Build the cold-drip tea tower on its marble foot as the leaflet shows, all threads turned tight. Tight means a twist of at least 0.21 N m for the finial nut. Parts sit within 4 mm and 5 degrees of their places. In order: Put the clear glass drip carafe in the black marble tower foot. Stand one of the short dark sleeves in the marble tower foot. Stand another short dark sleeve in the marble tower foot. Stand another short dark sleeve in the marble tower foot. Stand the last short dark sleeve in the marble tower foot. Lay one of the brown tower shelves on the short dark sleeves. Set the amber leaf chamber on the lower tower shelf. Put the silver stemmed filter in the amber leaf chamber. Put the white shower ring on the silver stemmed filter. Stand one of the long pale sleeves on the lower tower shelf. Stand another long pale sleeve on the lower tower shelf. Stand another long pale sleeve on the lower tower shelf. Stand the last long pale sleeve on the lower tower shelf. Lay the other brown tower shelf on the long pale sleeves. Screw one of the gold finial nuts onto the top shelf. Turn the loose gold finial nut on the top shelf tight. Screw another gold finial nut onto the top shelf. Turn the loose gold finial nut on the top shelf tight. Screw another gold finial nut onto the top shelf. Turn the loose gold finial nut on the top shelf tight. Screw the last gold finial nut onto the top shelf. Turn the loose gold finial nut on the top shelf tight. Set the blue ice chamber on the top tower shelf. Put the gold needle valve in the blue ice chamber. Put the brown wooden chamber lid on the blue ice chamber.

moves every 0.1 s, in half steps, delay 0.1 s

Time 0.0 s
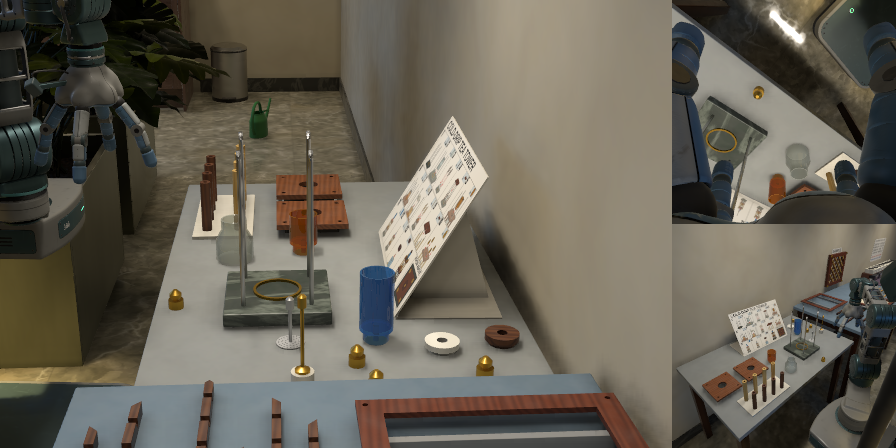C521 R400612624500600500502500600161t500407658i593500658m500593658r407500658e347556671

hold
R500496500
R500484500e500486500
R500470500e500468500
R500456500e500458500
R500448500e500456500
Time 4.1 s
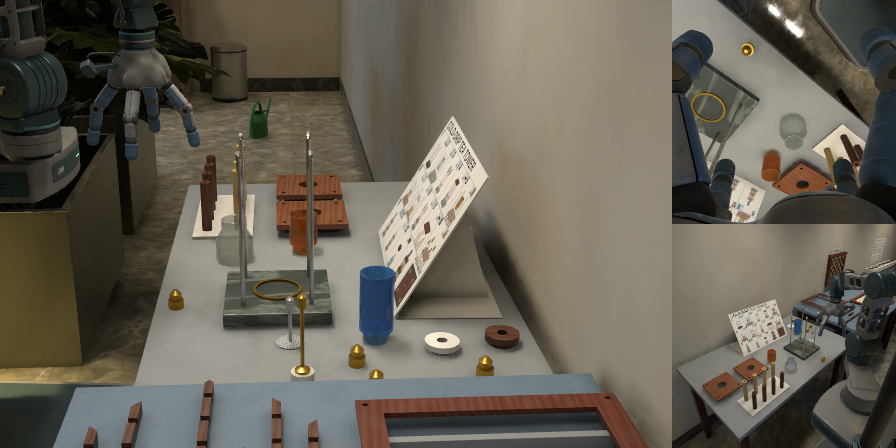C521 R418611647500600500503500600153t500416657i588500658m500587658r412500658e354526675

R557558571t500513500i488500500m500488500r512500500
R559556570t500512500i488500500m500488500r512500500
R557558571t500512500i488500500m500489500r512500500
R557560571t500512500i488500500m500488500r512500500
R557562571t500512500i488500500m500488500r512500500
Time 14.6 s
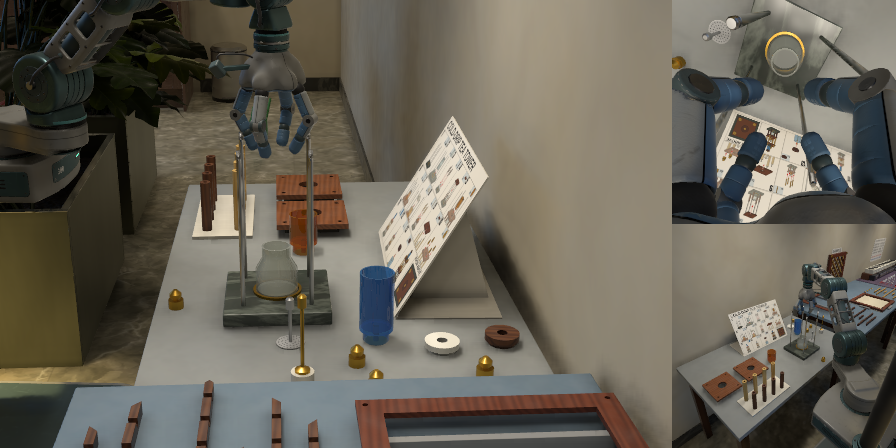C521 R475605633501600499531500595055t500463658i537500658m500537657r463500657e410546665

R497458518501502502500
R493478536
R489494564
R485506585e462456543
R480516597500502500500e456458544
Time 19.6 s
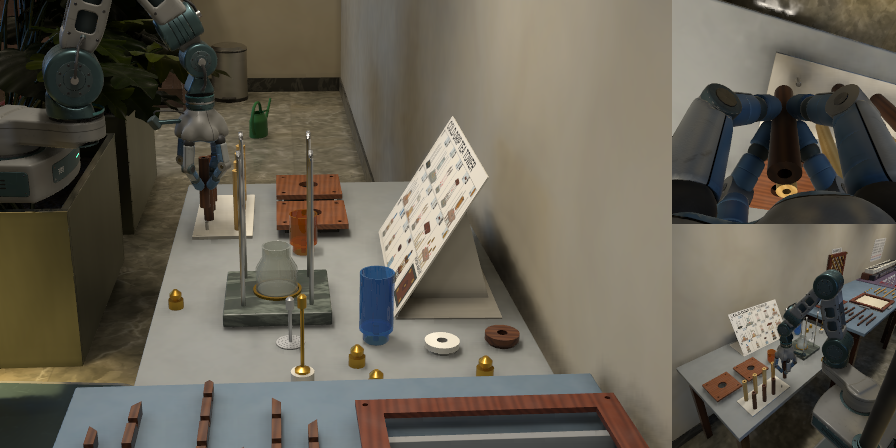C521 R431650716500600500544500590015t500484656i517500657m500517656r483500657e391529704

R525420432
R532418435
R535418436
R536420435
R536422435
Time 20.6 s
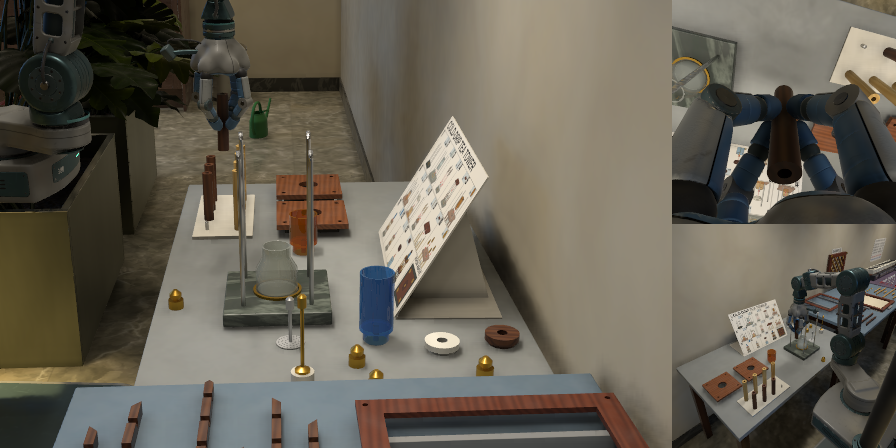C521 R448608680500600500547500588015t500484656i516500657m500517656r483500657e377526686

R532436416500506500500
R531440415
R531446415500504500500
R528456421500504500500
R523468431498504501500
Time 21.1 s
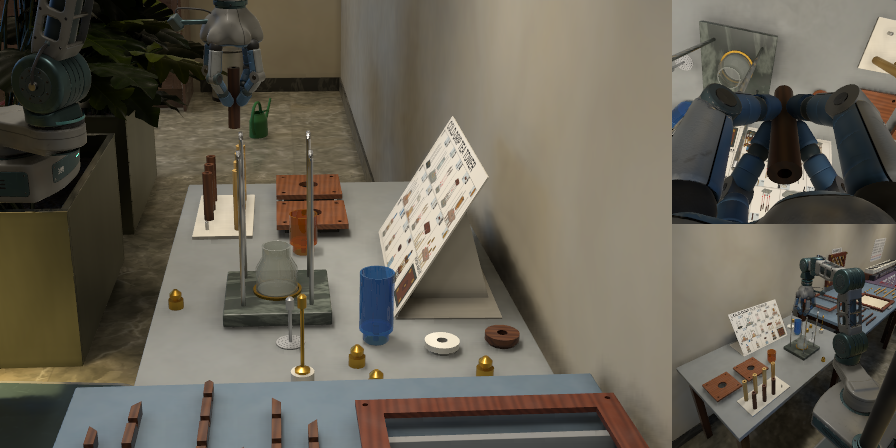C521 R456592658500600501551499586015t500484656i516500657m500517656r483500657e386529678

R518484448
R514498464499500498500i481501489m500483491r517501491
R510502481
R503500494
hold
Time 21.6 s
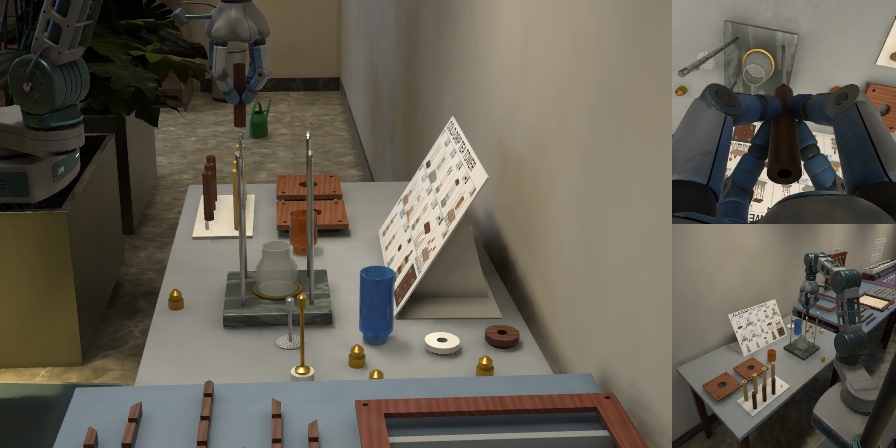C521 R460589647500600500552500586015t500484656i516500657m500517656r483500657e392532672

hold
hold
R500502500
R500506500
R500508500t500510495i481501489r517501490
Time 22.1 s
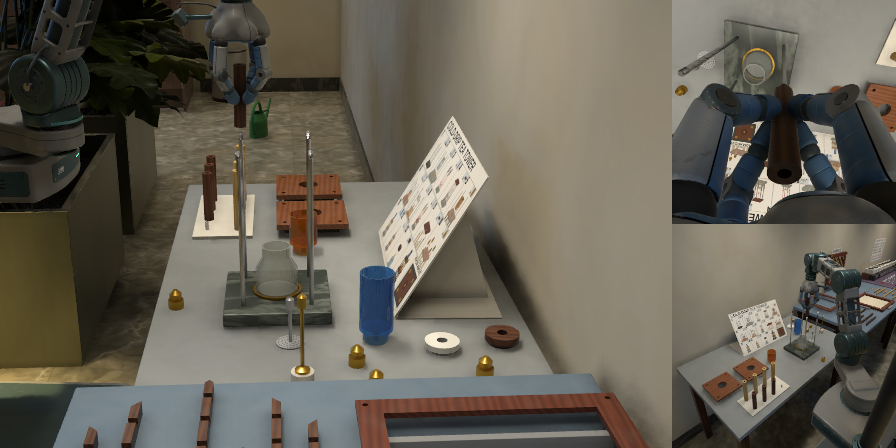C521 R460590647500600500552500586015t500484656i516500657m500517656r483500657e392532672

R500510500i481501489r517501490
R500510500i481501489r517501491
R500510500i481501489r517501491
R500508500i481501489r517501491
R500508500i481501489r517501491
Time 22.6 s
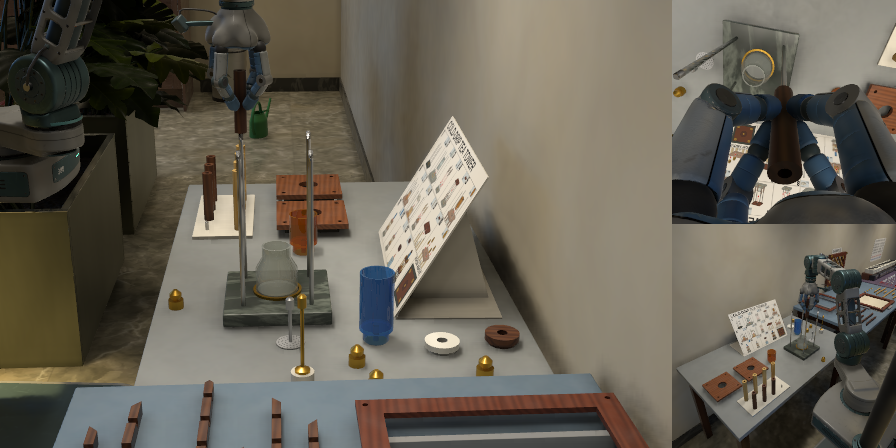C521 R460592647500600500552500586015t500484656i516500657m500517656r483500656e392532672

R500510500i481501489r517501491
R500510500i481501489r517501491
R500510500i481501489r517501491
R500510500i481501489r517501491
R498510501i481502489r517502491
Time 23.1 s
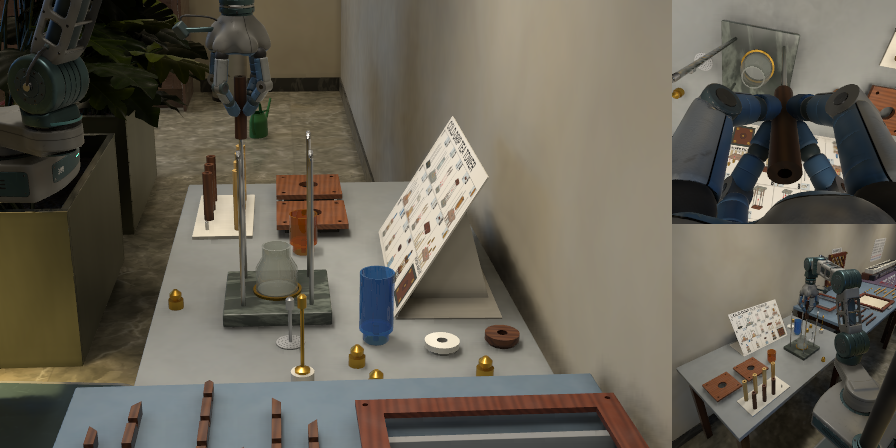C521 R460595647500600500552500586015t500484656i516500657m500517656r483500656e392532672

R498508501i481502489r517502491
R500504500i481502489r517502491
Ri481502489r517502491
Ri481502489r517502491
Ri481502489r517502491
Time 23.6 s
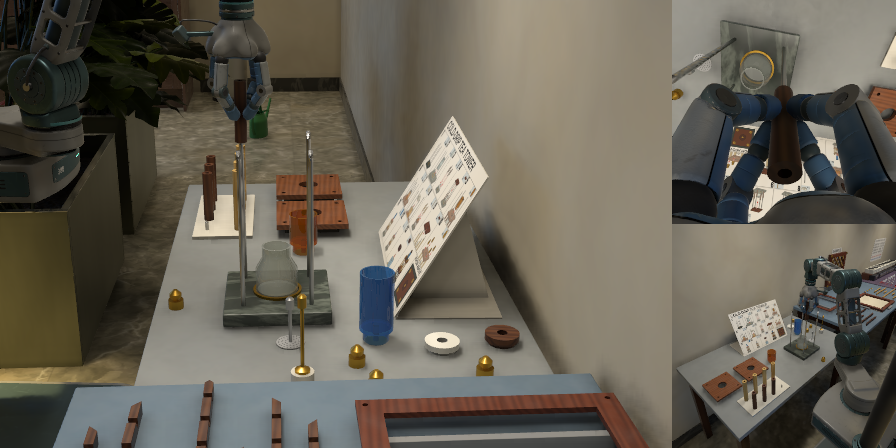C521 R460597647500600500552500586015t500484656i516500657m500517656r483500656e392532672

R500502500i482502490m500485492r516502492
R500514500501500497500t500508496i484502491m500486493r514502493
R500528500501500495500i485502492m500487494r513502494
R496538498503500485500t500507497i486502492m500488494r512502494
R496544498507500475500i486502492m500489494r511502494
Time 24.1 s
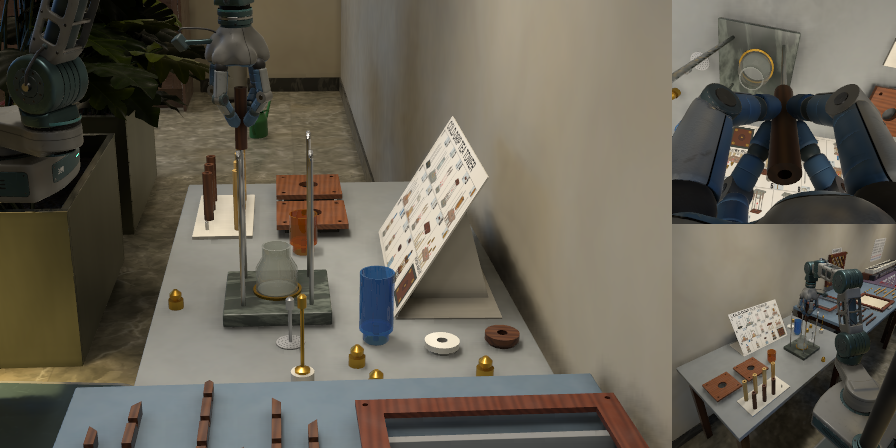C521 R460601647503600501552498586015t500483656i517500657m500518657r482500657e391532672

R495546499509500467500t500506497i487502493r511502494
R495550499509500464500i487502493r511502494
R494552501508500463500i488502494m500489495r511502495
R496552500508500463500i488502494r511502494
R496552500511500463500t500506498i489502495r512502494
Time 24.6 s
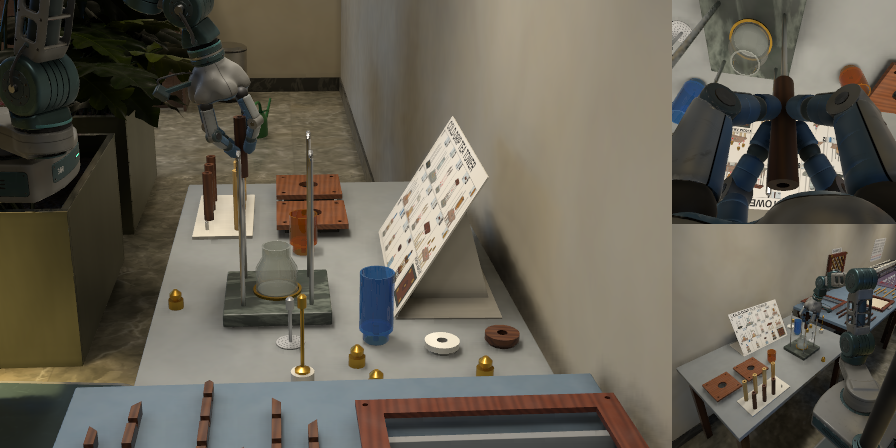C521 R459615647535593508547475585016t500483656i516500656m500518657r481500657e376528669

R495552499509500464500i489502495r512502494
R496548498508500465500t500505498i490502495m500488494r512502494
R497544499508500470500i490502495r512502494
R497550499504500479500i490502495r513502493
R500562500503500489500i491502496r514502493
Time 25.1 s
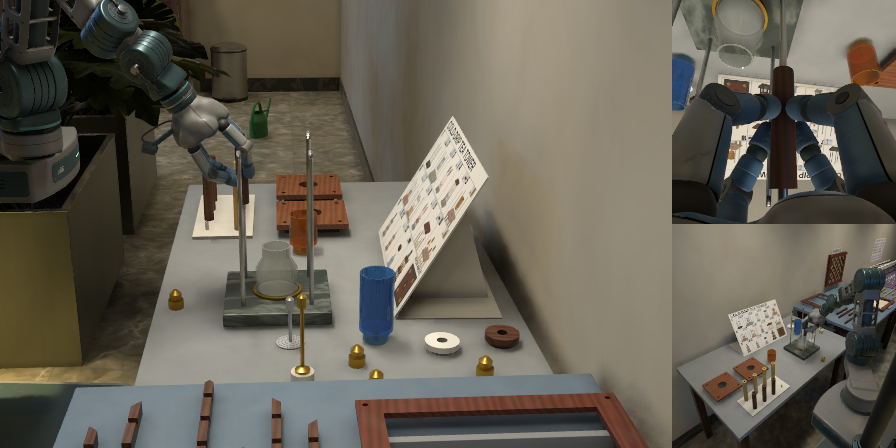C521 R458627647557581514539458582018t500483656i516500656m500520658r479500658e373528663

R500578500i491502496m499487493r514502493
R502592499i491503496m499487493r514503493
R502598499i491503496m499487493r514503493
R501594502i491503496m499487493r514503492
R500580500i492503497m499487493r514503493
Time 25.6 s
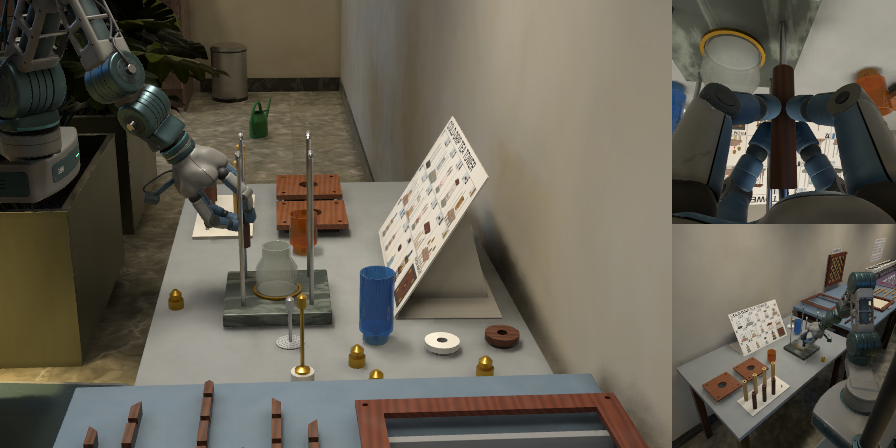C521 R458649647559579515537457582018t500483656i516500656m500520658r479500658e385536652

R500566500i492503497m498486493r514503493
R500548500t500505499i492503497m498486493r515503493
R501532502i492503497m498486493r515503493
R500516500i492503497m498486493r515503493
Ri492503497m498486493r515503492
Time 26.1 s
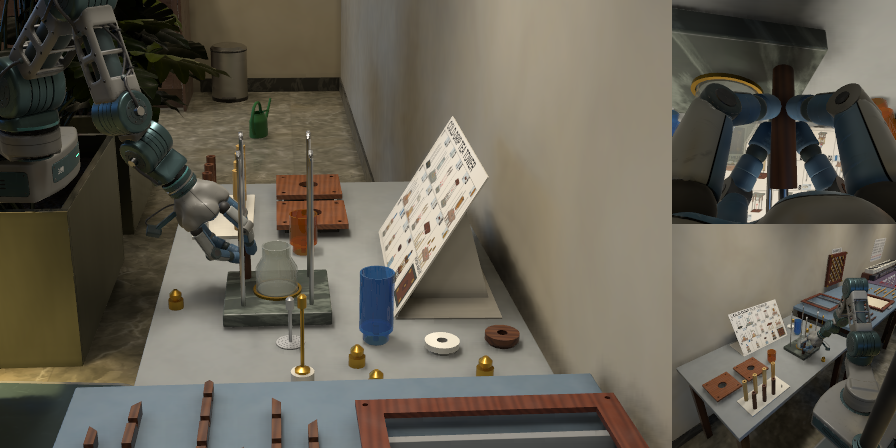C521 R458663647559579515537457582018t500483657i516500656m500520658r479500658e394546645

Ri493503497m498486493r515503492
Ri493503497m498486493r515503492
Rt500503498i495502498m498489494r511502494
Rt500501499i498501499m499496498r504501498
R500500500t500499500i501500500m500501500r499500500
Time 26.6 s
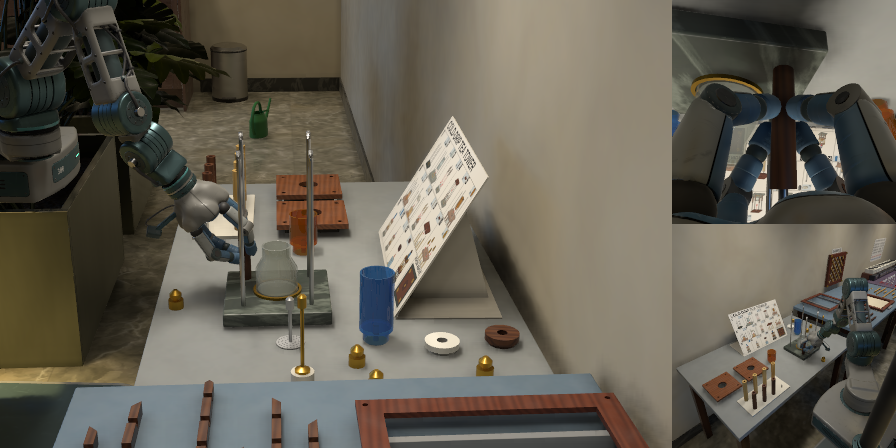C521 R458663647559579515537457582019t500483657i516500656m500520658r479500658e395546645

Rt500497500i503500500m500503500r497500500
Rt500495500i505500500m500505500r495500500
Rt500482500i519500500m500516499r484500499
Rt500483500i518500501r486500499
Rm500510499r490500499
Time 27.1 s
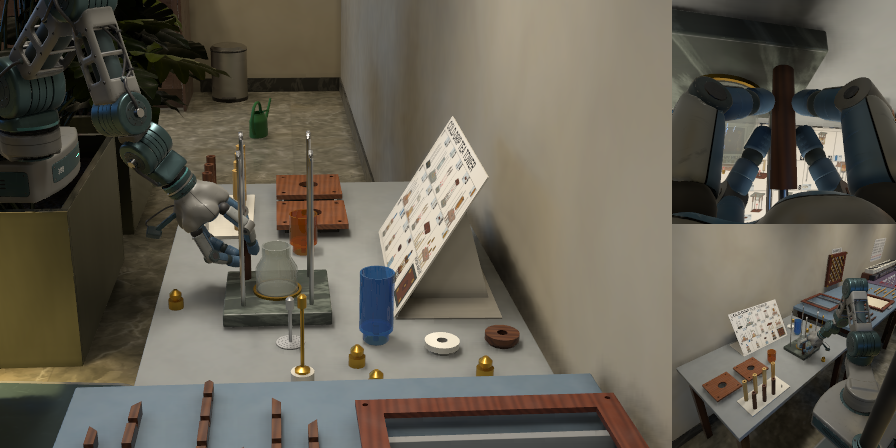C521 R458663647559579515537457582040t500471657i527500656m500530658r469500658e395546645

R496494500t500495501m500504500
R482478497r499500500
R468458493
R457444490
R456440496501502502500
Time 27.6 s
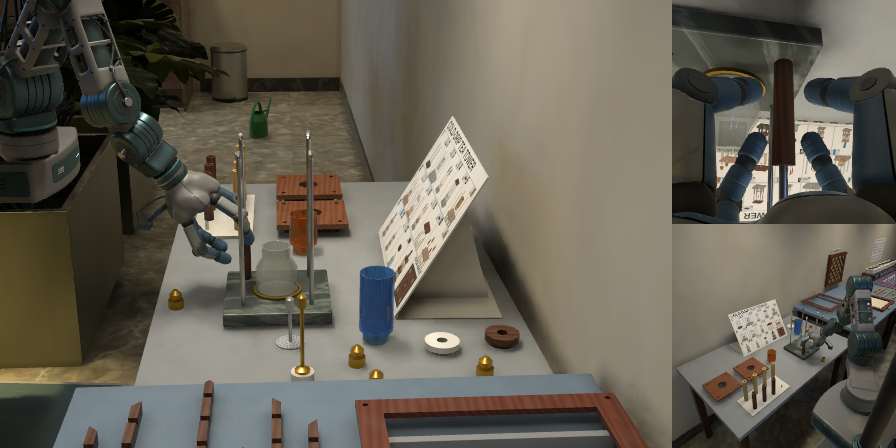C521 R453657646560579515537457582056t500462658i537500657m500537658r463500657e390542645

R460444514501504506500
R467448538501506513500
R470450568500508521500
R471456589502510524500
R474464598502510527500e445476581
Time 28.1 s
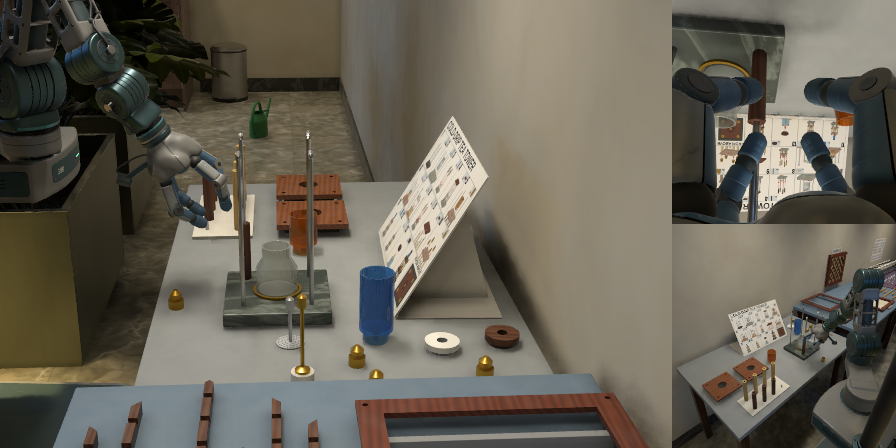C521 R443642655552585512546460579056t500462658i537500657m500537658r463500657e374529661

R479474603501510525500e447488552
R480482604501512525500e464494537
R482490612501512525500e486498531
R487498614498512524500e511500526
R488504611498512524500e531502526
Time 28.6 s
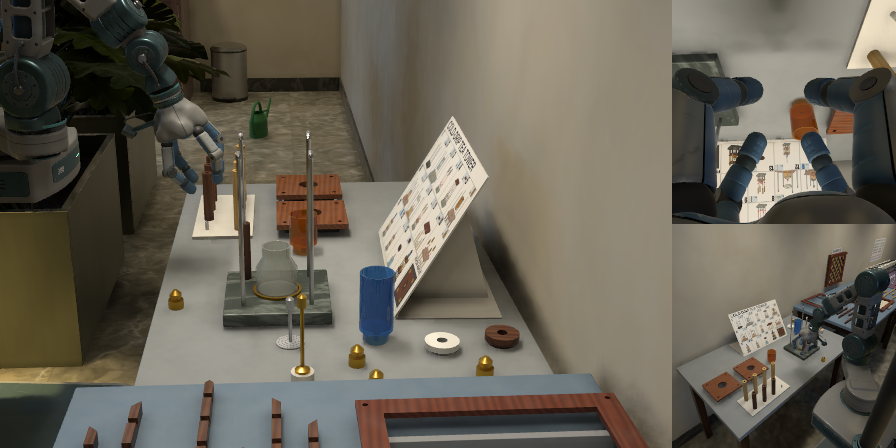C521 R437638683533594508562472573056t500462658i537500657m500537658r463500657e364526676

R488510611498512524500e548504530
R489512613498514524500e556506541
R489514613498514524500
R490516610498512524500
R490518610497512523500
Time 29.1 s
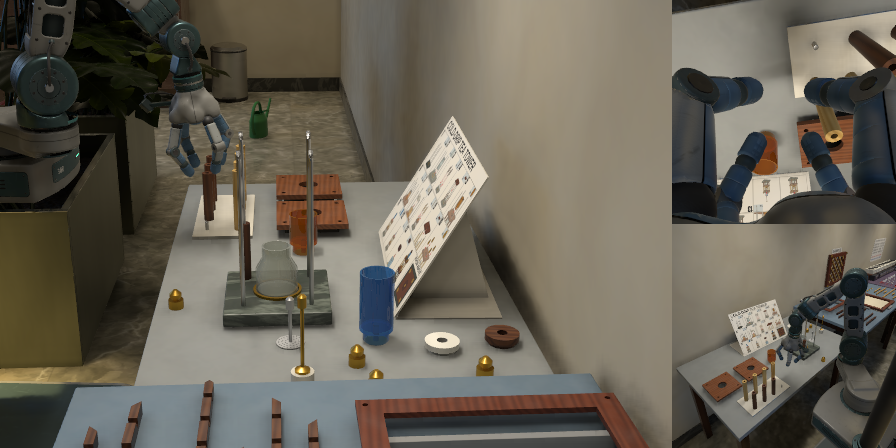C521 R433641713512599502575490565056t500462658i537500657m500537658r463500657e376527686

R491518605498512520500
R491518593498512513500
R491518577500510504500
R493520552500506500500
R495520531502504499500
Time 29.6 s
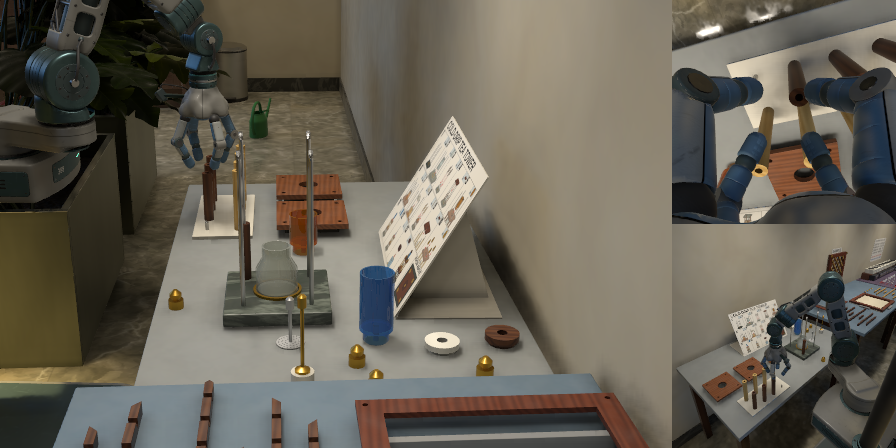C521 R430646737500600499582500557056t500462658i537500657m500537658r463500657e388530704

R499514514
hold
hold
hold
hold
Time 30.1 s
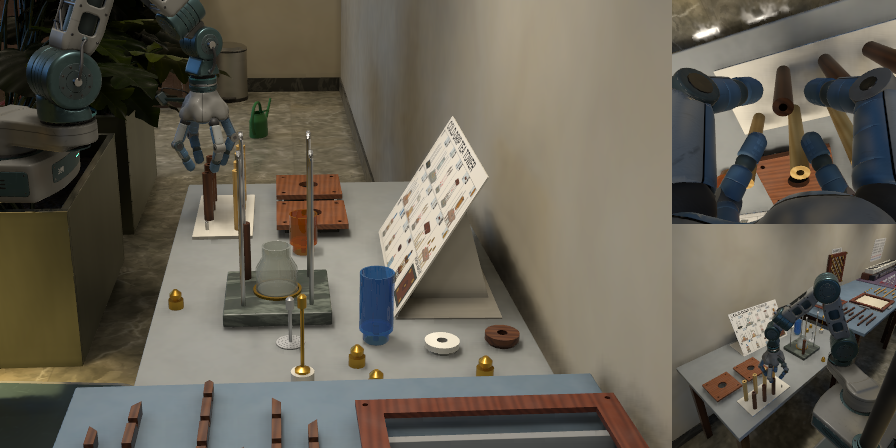C521 R430648740500600500583500555056t500462658i537500657m500537658r463500657e391531708

R500524500t500508500i494500500m500492500r507500500
R500552500t500513500i489500500m500488500r512500500
R500570500t500513499i489500500m500487500r512500500
R499570498t500513499i488500500m500487500r512500500
R499558498t500506500i488500500m500489500r512500500
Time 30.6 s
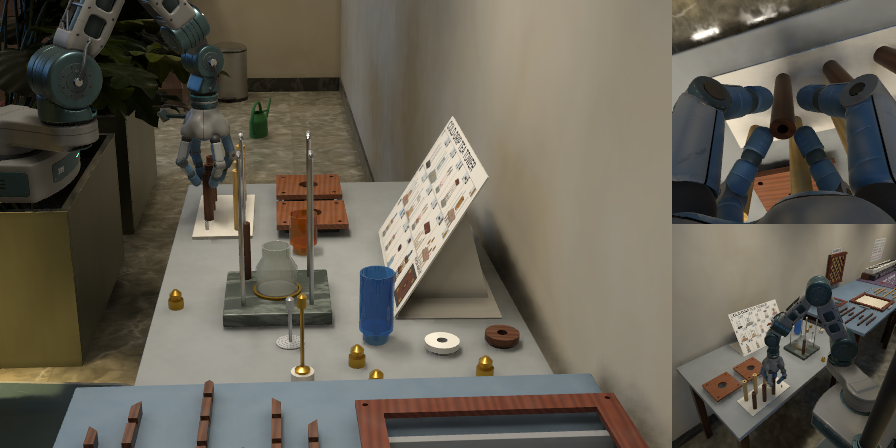C521 R430659740500600500583500556032t500475658i527500657m500526658r473500657e396535712

R500544500t500505500i490500500m500494500r505500500
R500522500t500504500i495500500m500495500r505500500
R500506500t500503499i497500498m500496498r504500498
Rt500507497i491500495m500488494r512500495
Rt500511494i484500490m500481489r518500490
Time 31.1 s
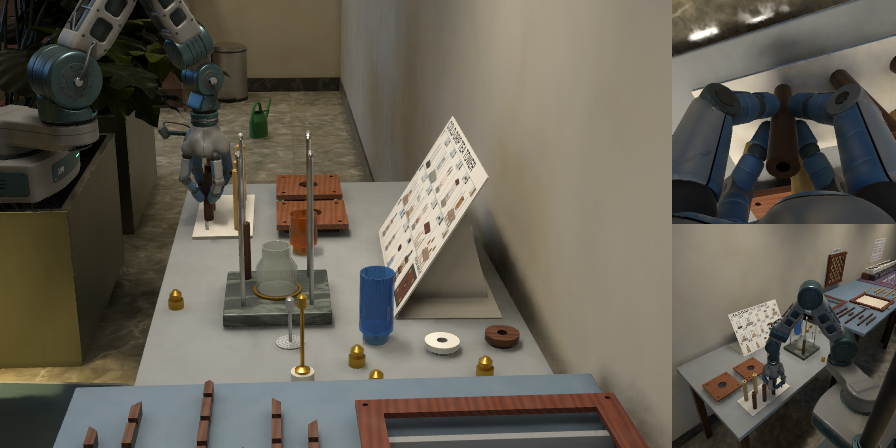C521 R430667740500600500583500556017t500481658i518500657m500518658r481500658e401539717

Rt500508496i489500494m500487493r513500493
hold
hold
hold
hold
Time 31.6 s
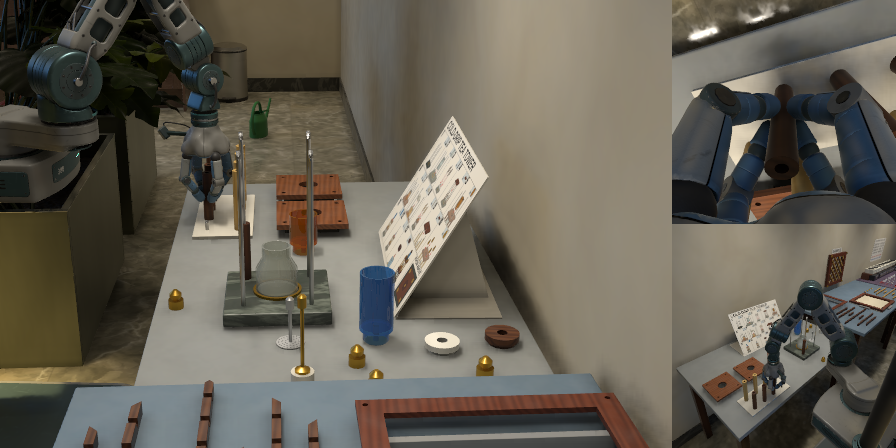C521 R430667740500600500583500556015t500482657i517500656m500517657r483500657e401539717

R500476500
R501452497
R497442488500502500500
R498446473t500509496i488500494m500486493r514500493
R508446449498504501500t500510494i486500492m500484491r516500491
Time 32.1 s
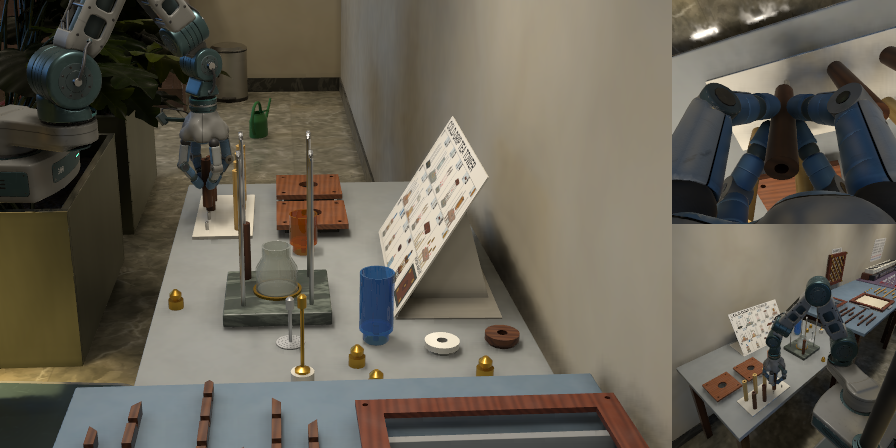C521 R429657738501600500584499555015t500482657i517500656m500517657r483500657e396535712

R515444426498506501500t500511494i484500491m500482490r518500490
R519444413501508502500
R519444410501508502500
R520442407500508500500
R520442407498508501500
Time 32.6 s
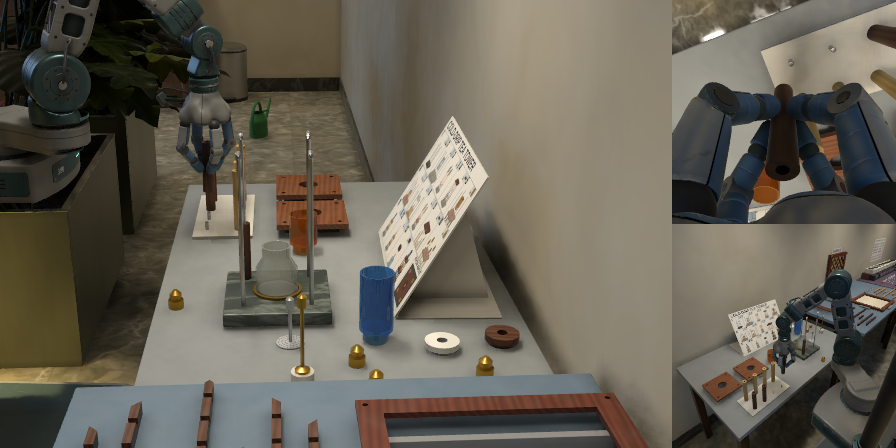C521 R434642717500600501587500550015t500483656i517500656m500516657r483500657e386529695

R520440407498508501500
R520440407498508501500
R518440408500508500500
R516438408500508500500e472498461
R515438410497508499500e477500465
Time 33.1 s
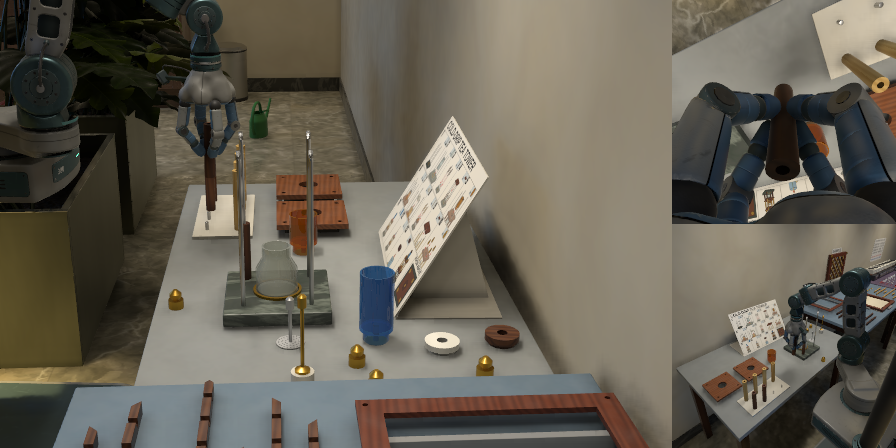C521 R439626692500600501590500543015t500483656i517500656m500516657r483500657e377527683

R515438410498508501500
R518436411500508500500
R518438408500508500500
R518440408498506501500
R521440409498506501500
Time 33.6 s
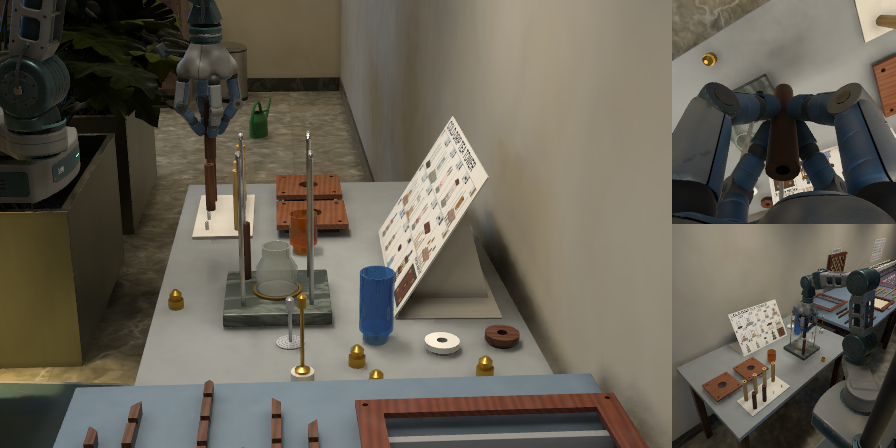C521 R443609668500600501593500537015t500483656i517500656m500516657r483500657e373527675

R526444409498508501500
R527446408500508500500
R531452406499508498500i485500492
R535456405497508499500
R540462405498508501500
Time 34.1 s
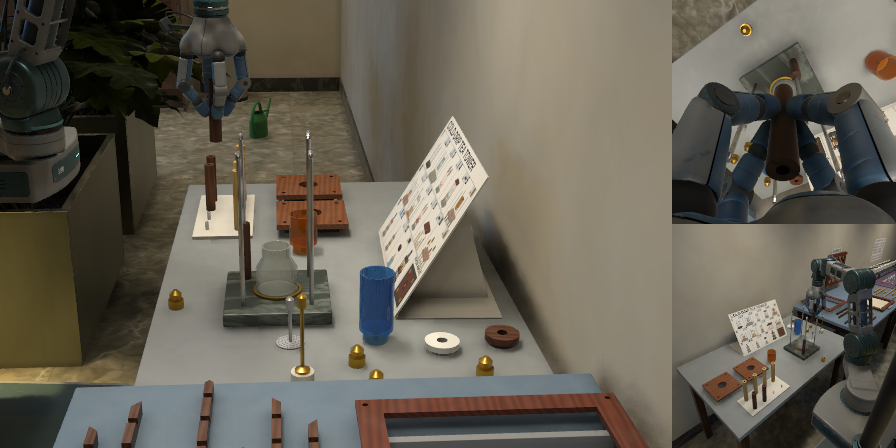C521 R450594643500600500595500531015t500483656i517500656m500516657r483500657e380530667

R543468408500508500500
R541480416499508498500
R538492430499506498500
R529502446497504499500
R521512465
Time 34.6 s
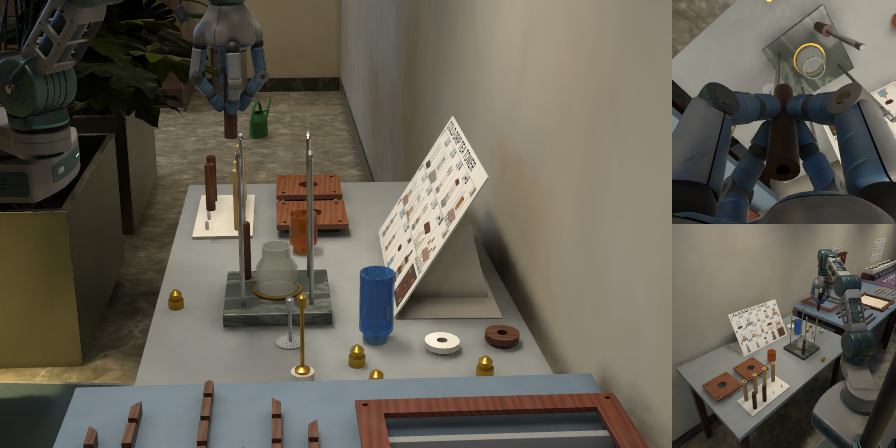C521 R459587621500600501597500524015t500483656i517500656m500516657r483500657e398542656

R512510484
R504504495500502500500t500509496i488500494m500484491r515500492
Rt500507497i491500496m500487493r512500494
hold
hold
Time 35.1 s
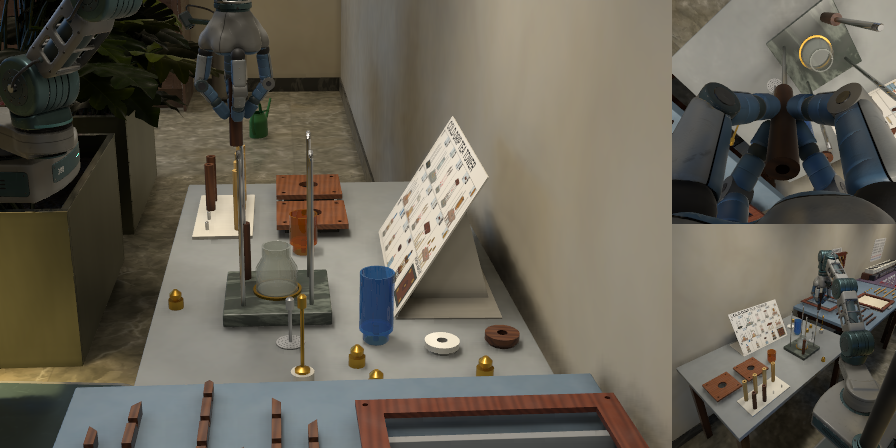C521 R461589617500600500597500523015t500482657i517500656m500516657r483500657e403547653

hold
R502502499
R504504500
R504506500
R503508501
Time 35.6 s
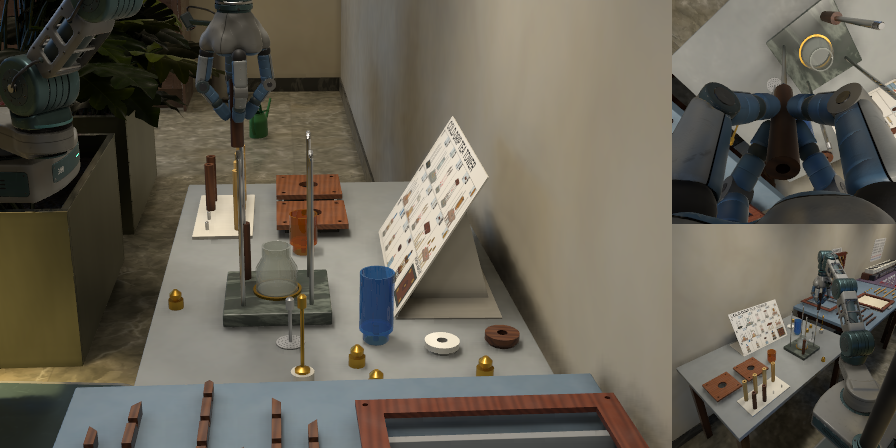C521 R462590617500600500597500523015t500482657i517500656m500516657r483500657e404547653

R500510500
R498510501
R498508501
R500508500
R500510500
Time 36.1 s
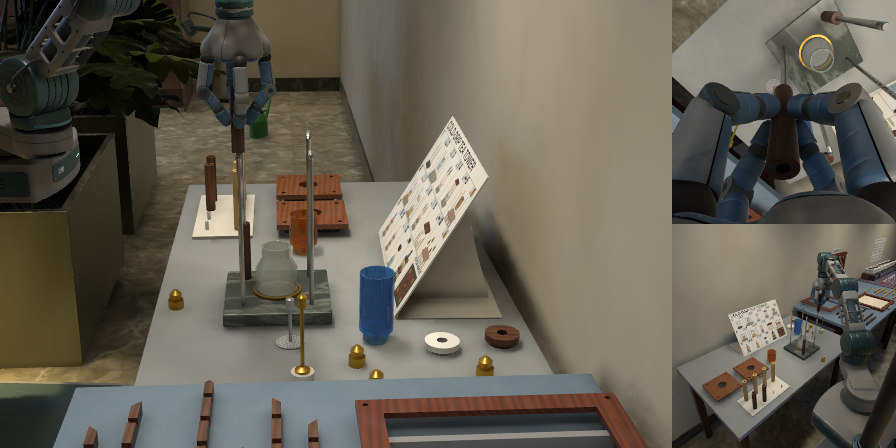C521 R462592617500600500597500523015t500482657i517500656m500516657r483500657e403546653

R500510500
R500508500
R500508500
R500510500
R500510500
